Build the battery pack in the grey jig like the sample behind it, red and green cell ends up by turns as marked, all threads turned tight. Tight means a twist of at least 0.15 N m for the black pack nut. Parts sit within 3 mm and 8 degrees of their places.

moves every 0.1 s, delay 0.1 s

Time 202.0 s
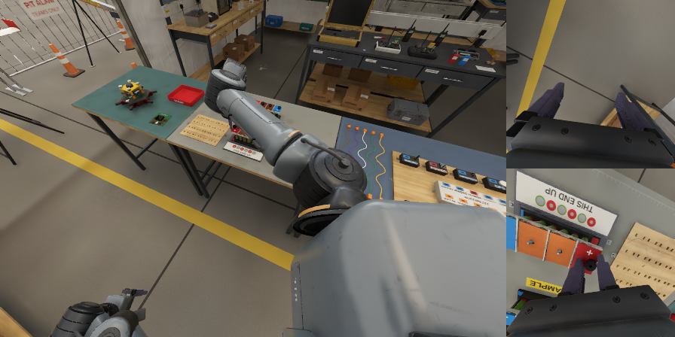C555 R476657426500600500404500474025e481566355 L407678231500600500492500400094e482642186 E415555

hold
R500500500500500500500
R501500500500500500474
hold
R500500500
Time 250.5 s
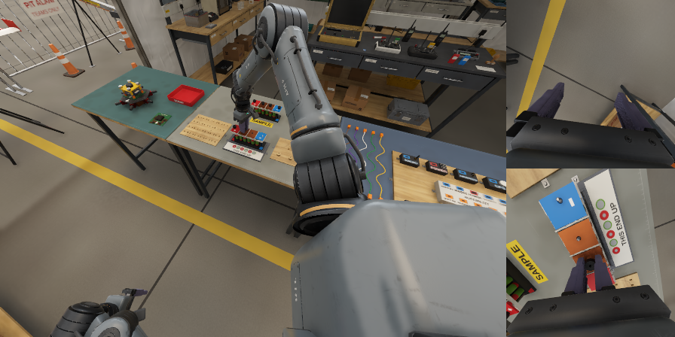C555 R489657420500600500440500420018e516536365 L407677231500600500492500400094e482641186 E415555

hold
hold
R500499500500496500500
R500499500500478500500
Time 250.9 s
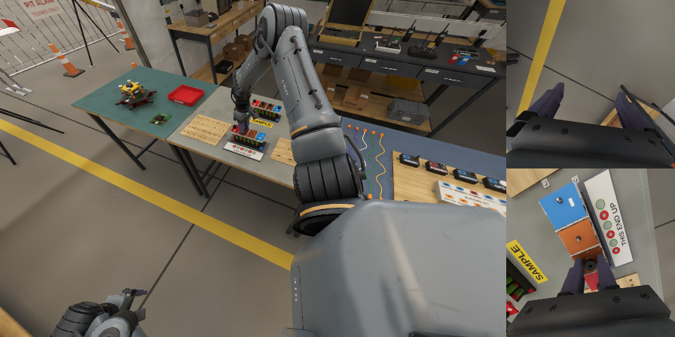C555 R489657420500600500441500419026e516536365 L407677231500600500492500400094e482641186 E415555

R500500500500459500500
R500500500500450500500
R500500500500449500500
R500500500500449500500
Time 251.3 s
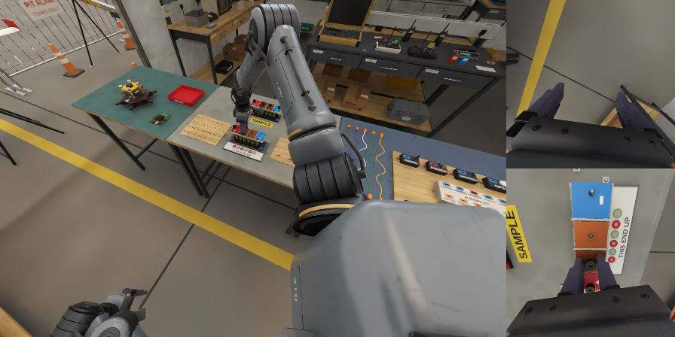C555 R489657420500600500498500400026e509535362 L407677231500600500492500400094e482641186 E415555

R500500500500449500500
R500500500500449500500
R500500500500449500500
R500500500500449500500
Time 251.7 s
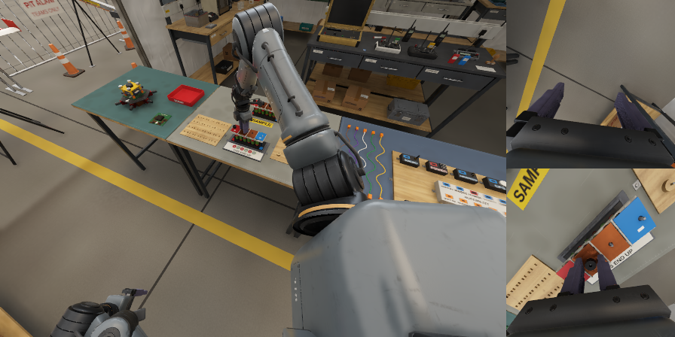C555 R489657420501600500569500428026e500536359 L407677231500600500492500400094e482641186 E415555

R500500500500449501500
R500500500500449501500
R500500501500449500500
R500500500500449500500
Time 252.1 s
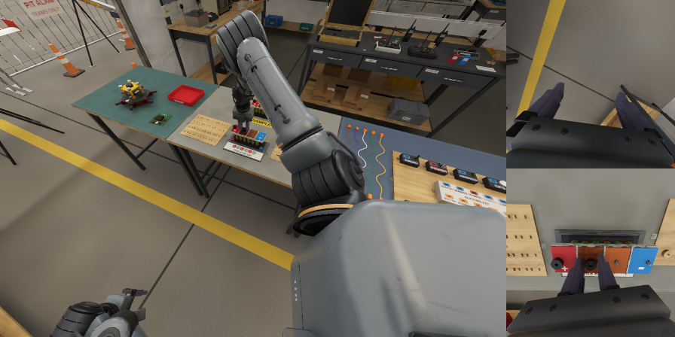C555 R489657420500600500600500498026e492541357 L407677231500600500492500400094e482641186 E415555

R500500500500449500500
R500500500500449500500e488511496
R500500500500449500500
R500500500500449500500
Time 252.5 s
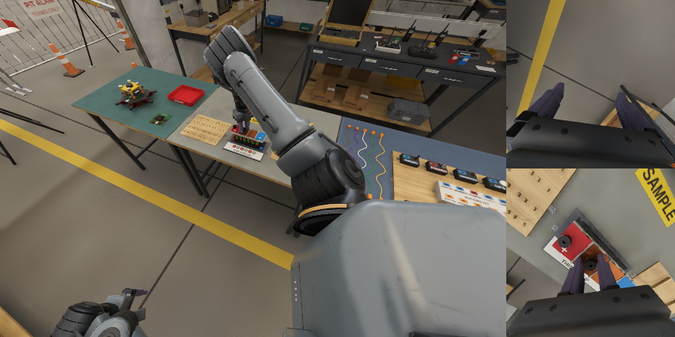C555 R489657420500600500572500569026e486546355 L407677231500600500492500400094e482641186 E415555

R500500500500449500500
R500501500500449500500
R500500500500449500500
R500500500500449500500
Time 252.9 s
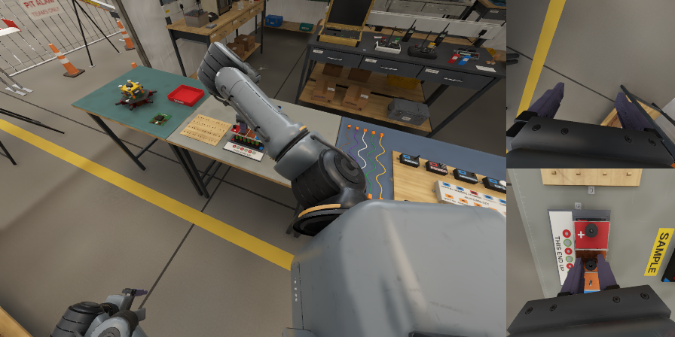C555 R489657420500600501502499600026e481554353 L407677231500600500492500400094e482641186 E415555

R500500500500449500500e495513499
R500500500499448500500
R500500501500449500500
R500500500500449500500
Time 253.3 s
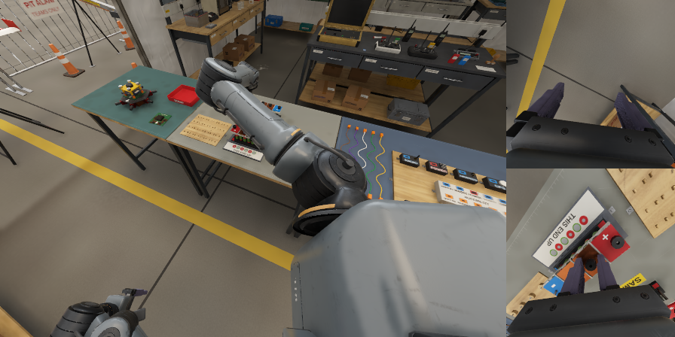C555 R489657420500600500438500579026e479558352 L407677231500600500492500400094e482641186 E415555

R500500499500449500500e498506499
R501501500500449500500e501500501
R501500501500452500500e501501501
R500500500500470500500
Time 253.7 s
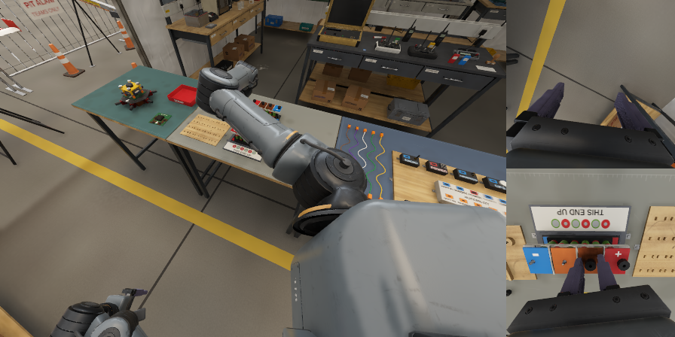C555 R489657420500600500400500503026e478562351 L407677231500600500492500400094e482641187 E415555

hold
R500500500500499499500
R500500500500500499474
R500500500500500500500
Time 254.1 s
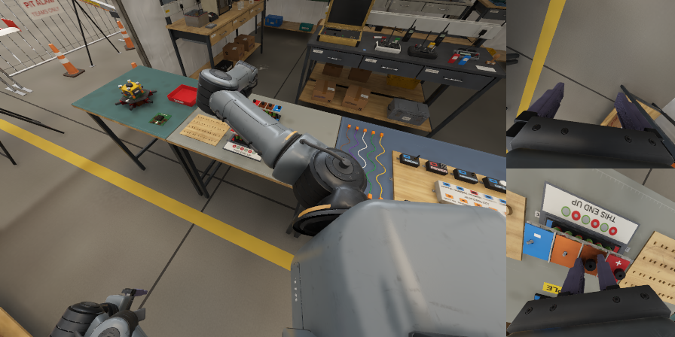C555 R489657420500600500401500486026e477563351 L407677231500600500492500400094e482641186 E415555

hold
hold
hold
hold
